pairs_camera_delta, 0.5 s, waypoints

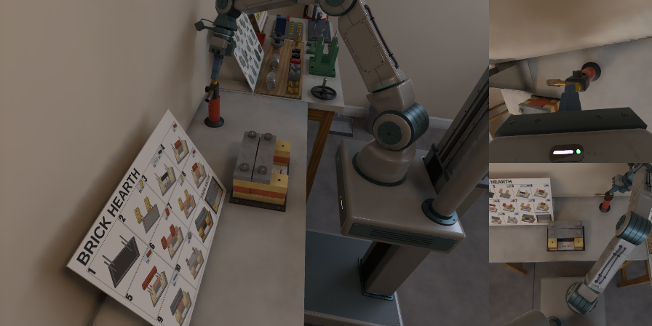R -102 -296 1039, -24 92 32, 15 -29 95, 0. Base. Camera 683, 6 -73 -68

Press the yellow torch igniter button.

position x=-1 y=+8 z=+9 rotation rx=+0.1 ry=-0.7 rz=+0.0 | base forward=+0 left=+0 turn_left=+0.0
